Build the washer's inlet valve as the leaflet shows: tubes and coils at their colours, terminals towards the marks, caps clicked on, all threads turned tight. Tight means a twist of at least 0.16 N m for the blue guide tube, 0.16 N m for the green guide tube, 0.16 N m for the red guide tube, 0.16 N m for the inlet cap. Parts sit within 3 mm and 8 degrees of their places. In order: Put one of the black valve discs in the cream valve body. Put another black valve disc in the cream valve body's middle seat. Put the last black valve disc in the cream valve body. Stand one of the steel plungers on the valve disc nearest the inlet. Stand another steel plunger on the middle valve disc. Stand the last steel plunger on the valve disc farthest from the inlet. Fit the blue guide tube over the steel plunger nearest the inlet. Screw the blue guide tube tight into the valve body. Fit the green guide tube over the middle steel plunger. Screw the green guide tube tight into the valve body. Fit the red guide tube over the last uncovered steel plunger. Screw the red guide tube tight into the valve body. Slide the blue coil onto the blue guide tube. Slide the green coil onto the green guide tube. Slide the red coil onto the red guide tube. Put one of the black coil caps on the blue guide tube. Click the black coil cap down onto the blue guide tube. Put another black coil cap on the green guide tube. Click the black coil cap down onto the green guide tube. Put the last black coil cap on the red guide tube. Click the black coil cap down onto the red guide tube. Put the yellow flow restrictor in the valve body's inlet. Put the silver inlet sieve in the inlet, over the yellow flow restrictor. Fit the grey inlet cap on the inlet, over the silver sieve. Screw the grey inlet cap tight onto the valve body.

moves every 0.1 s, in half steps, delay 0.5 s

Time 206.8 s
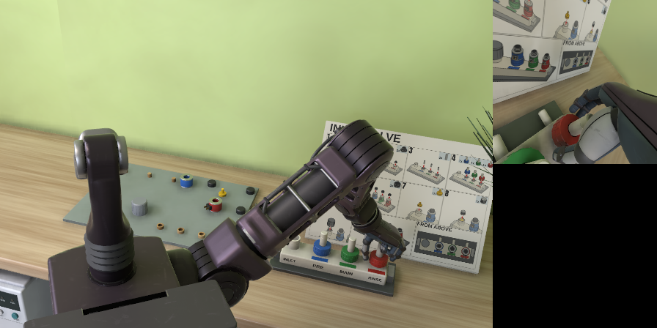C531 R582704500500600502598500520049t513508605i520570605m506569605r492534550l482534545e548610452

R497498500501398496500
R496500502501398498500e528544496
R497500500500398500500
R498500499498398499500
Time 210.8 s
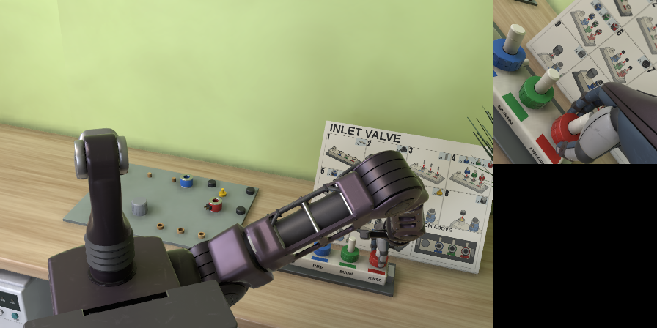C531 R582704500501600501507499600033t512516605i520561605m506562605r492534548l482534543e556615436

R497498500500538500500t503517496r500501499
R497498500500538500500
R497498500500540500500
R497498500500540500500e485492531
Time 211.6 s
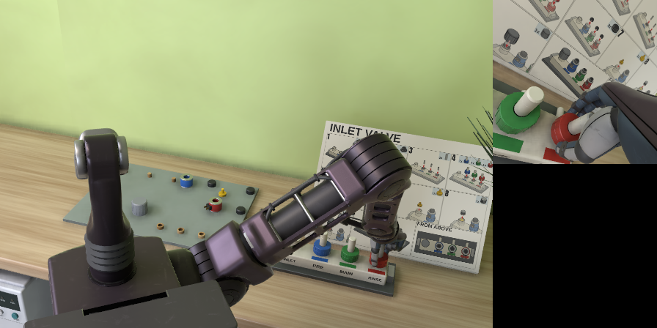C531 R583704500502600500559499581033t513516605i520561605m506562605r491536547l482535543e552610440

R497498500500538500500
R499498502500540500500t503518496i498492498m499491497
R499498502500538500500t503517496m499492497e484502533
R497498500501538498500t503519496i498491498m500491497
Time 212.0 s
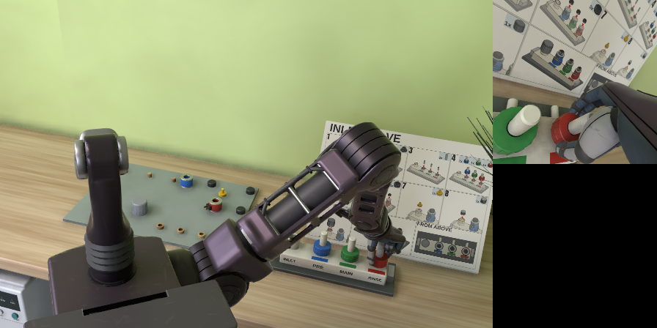C531 R583704500502600499579499561033t513516605i520561605m506562605r491536547l482535543e549608445

R497498500501538498500t503521495i499490498m500490497
R497498500500540500500t503524494i499489498m500489497
R497498500500538500500
R499498502500538500500i499489497
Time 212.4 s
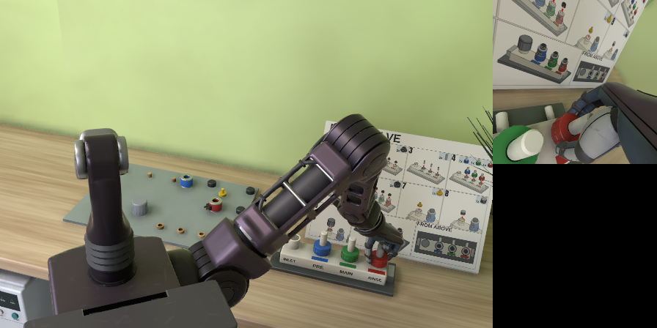C531 R583704500502600498593499537033t513516605i520561605m505561605r491536547l482535543e546608451

R499498502500538500500t503523494m500489496e498512523
R497498500500538500500t503521495i499490498m500490497
R497498500500538500500t504523493i499489497m500489496
R497498500500540500500
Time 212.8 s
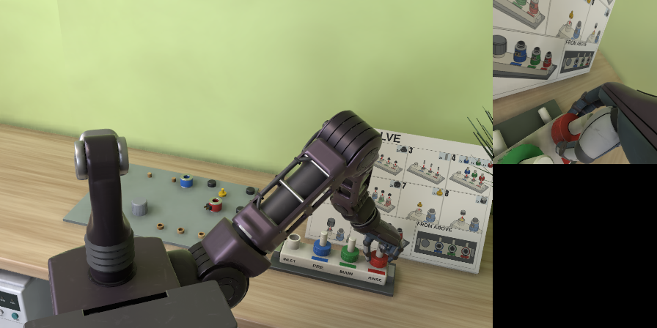C531 R583704500501600498600499510032t513516605i520561605m505561605r491536547l482535543e544609456

R497498500500540500500
R497498500500538500500t503522494
R497498500500538500500
R499498502500534500500
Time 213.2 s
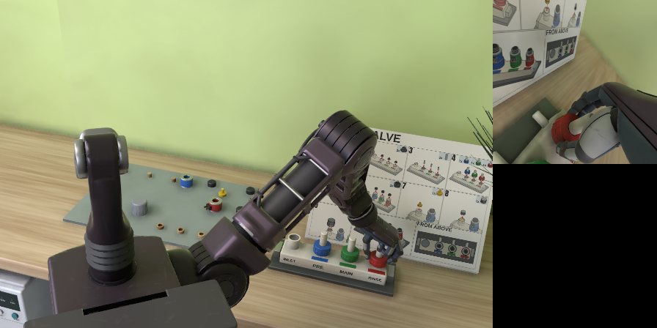C531 R583705500501600498598499483032t512516605i520561605m505562605r491536547l482535543e543611461

R499498502500528500500
R497498500500516500500
hold
hold
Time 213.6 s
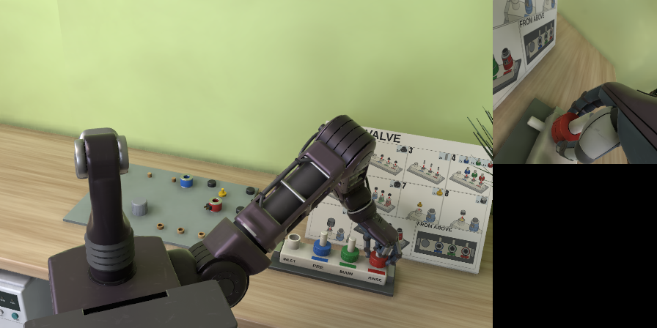C531 R582705500500600498590499456032t513517604i520561605m505562605r491536547l482535543e544614464

Rt503517496i498491498m500491497
R497496500500498500500t501506499i499497499m500497499
R497498500503488500500t500499500i500501500m500501500
R498498499506474499500t500497500i500503500m500503500
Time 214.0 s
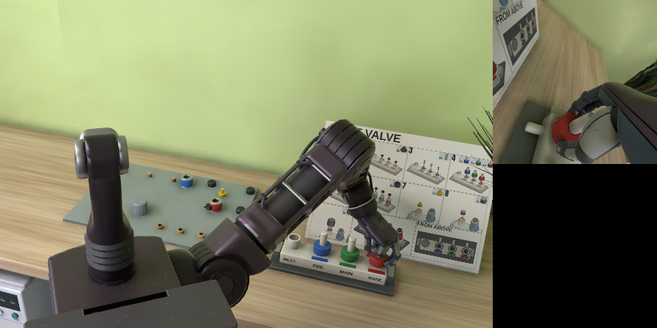C531 R582705500500600497581499441032t512517604i520561605m505562605r491536547l482535543e545617466

R498496499504452501500t500495500i501504500m500505500e495474479
R500498500502430501500t500492500i500507500m500507500r500500503l501498502
R500498500500408500500t500494500i500505500m500504500r500499503l501498503
R498498499501394498500t500497500i499502500r500498506l500499505
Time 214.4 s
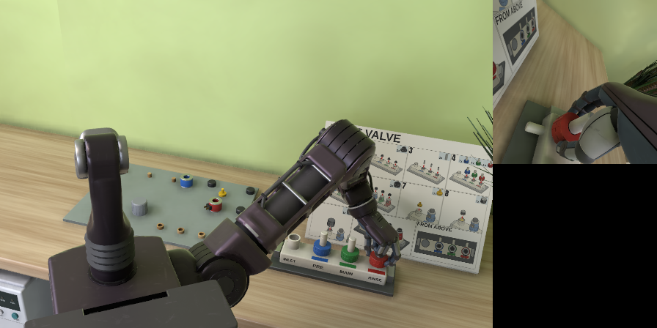C531 R582705500500600497581499442034t513516604i520562605m505563605r491536547l482535543e545617466

R497498498500386500500r500500504l500499503
R495500496500386500500t500501500r500500503
R497500498500386500500r500500502l500500501
R498500499500386500500l500500501
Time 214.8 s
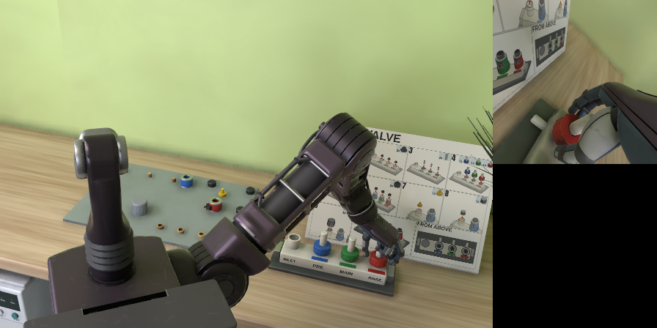C531 R583704501500600500598500478046t513510604i521568605m505569605r491536548l482534544e544612462

R498500499500384500500r500500502
R498500499500386500500l501500501
R498500499500386500500r500500501l501500501
R498498499500388500500
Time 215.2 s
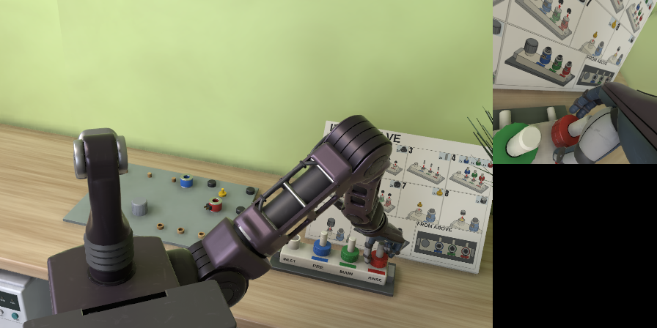C531 R582704501500600500583500555048t513509604i520569605m505570605r492535553l482533548e547608450

R497498500500386500500l500500501
R497500500499390502500
R497500500499402502500
R497500500499418502500
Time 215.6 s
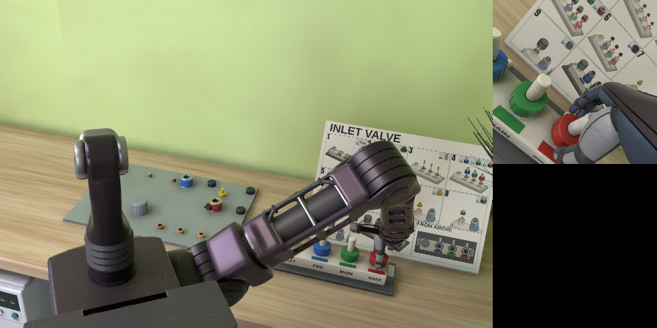C531 R582704500500600500516500599047t513509604i520569605m505570605r492534555l482533549e554612438

R496498499499450502500
hold
R496498499
hold
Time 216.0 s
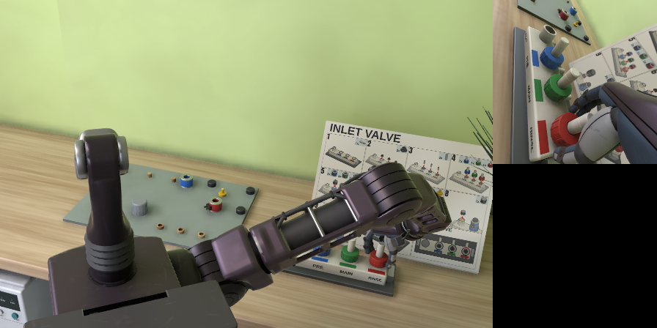C531 R583704500500600500440500580047t513509604i520569605m505570605r492534555l482533550e560624441

Rt500505500i500495500m500495500
hold
R497500500t500505500i500495500m500495500
Rt500504500i500495500m500495500
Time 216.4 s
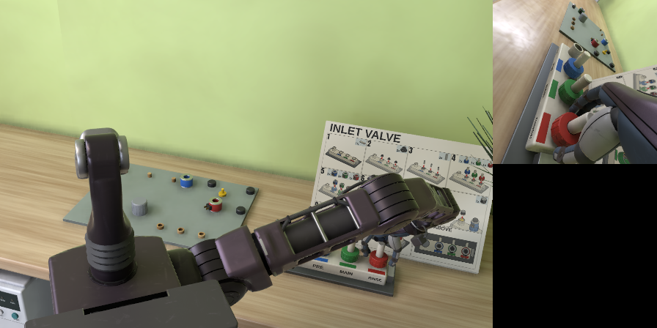C531 R583704500500600500419500558047t513509604i520569605m505570605r492534555l482533550e561632447

Rt500504500m500495500
R497498500500502500500t500504500i500501500m500495500
R497498500500508500500t500505499i500498500m500498499
R498500499501530498500t501513498i499494499m500494498r500500498l500500498
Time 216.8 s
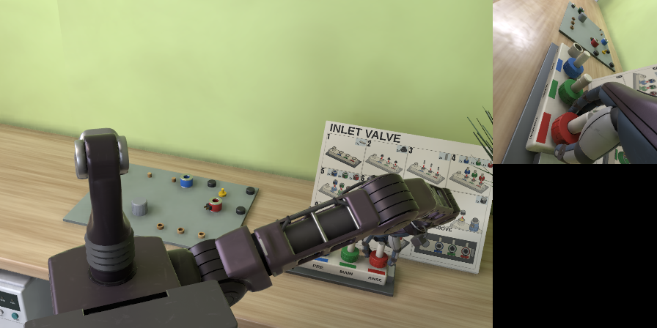C531 R583704500500600500419500558040t513513604i520565605m505565605r492534555l482533550e561632447

R497500500501558498500t502521495i499489498m499490496l501500498
R497498500500582500500t502522495r500500498
R497498500500596500500t502523494i499489498m499488497r500500498l501501498
R497498500500600500500r500500498
R497498500500602500500m500489497r500500498l500500498
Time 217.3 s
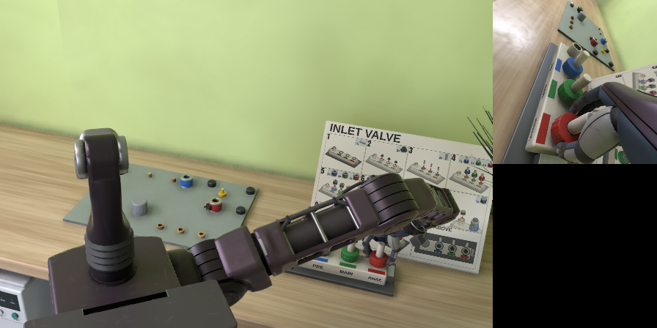C531 R583704500500600499420500560036t513515605i520563605m505563606r492534555l482533550e561631447

R499498502501604498500r500500498l500500498
R499498502501604498500
R499498502500604500500t503523494r500500498l500500498
R499498502498602499500e466474554
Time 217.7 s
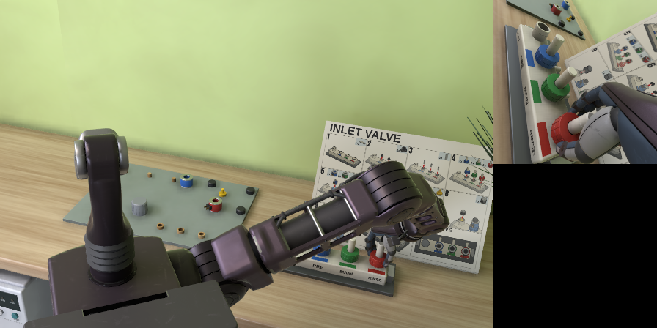C531 R583705500500600500462500593033t512516604i520561605m505561605r492534553l483533548e559621440

R499498502498604499500r500500498l500501498
R499498502500604497500
R499498502501602498500
R499498502500602500500r500501499l500501499e469512569
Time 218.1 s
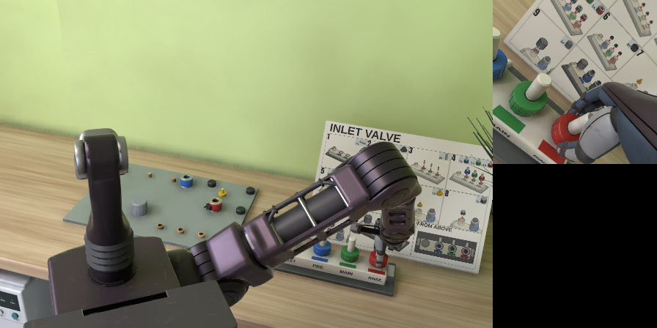C531 R582705500499600500535500594032t512516604i520561605m505561605r492534551l482533545e554612438

R499498502500602500500
R499498502500602500500
R499498502500590500500
R499498502500574500500t504523494r499501499
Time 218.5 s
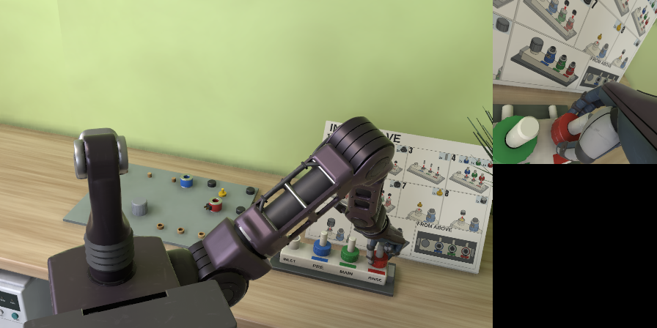C531 R583705500500600500589500545033t512516604i520561605m505561605r492534549l482534543e546608451

R497498500500544500500
hold
hold
hold
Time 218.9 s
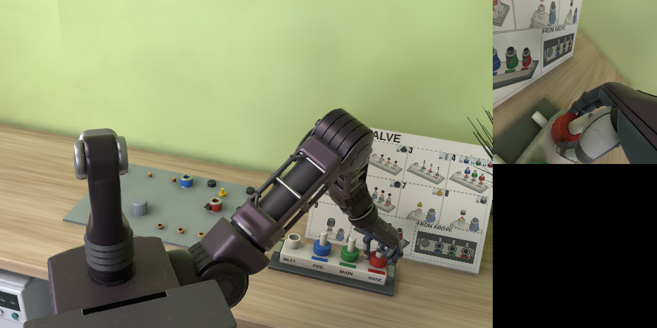C531 R583705500500600500596500473032t512516604i520561605m505562605r492535548l482535543e542611462

R499498502500500500500t501512498i499494499m500494498
R499498502500496500500t499500500i500499500m500499500
R499498502500472500500t500498500i500502500m500502500
R499498502500442500500t500496500i500504500m500504500e493474483
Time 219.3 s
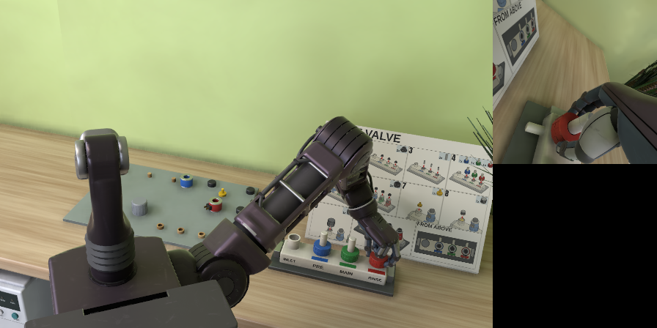C531 R582705500500600500581500441032t513516605i520561605m505562606r491536547l482535542e543616466

R497498500500418500500t500493500i500508500m500508500r500500501l500500501
R497498498501402498500t500493500r501497503l500498504
R497498498503396500500t500496500i500504500m500503500r500498505l500499503
R498498499500396500500t500499500r500499503l501498505
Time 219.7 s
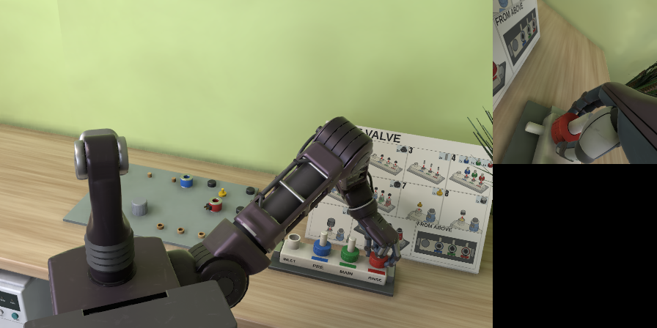C531 R583705500500600500583500444035t512515605i520562606m505563606r491536547l482535542e543616466

R498500499500396500500t500501500i500499500r500500502
R498500499500396500500r500501503l501499503
R497500498500396500500
R498500499500398500500r500501503l500500501
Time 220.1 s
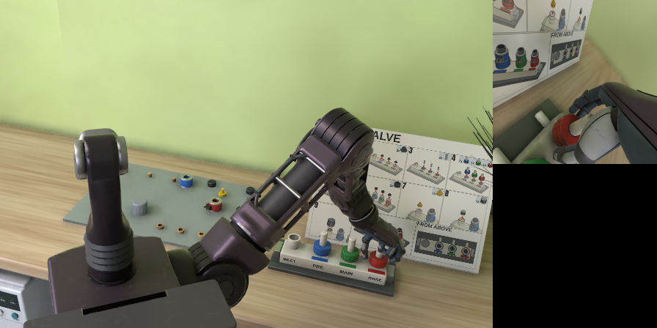C531 R583705501500600500600500501049t513509605i520570606m505570606r492534549l481534544e542610461

R498500499500398500500r500500502l500500501
R498500499500396500500
R498498499500396500500
R497498500500396500500
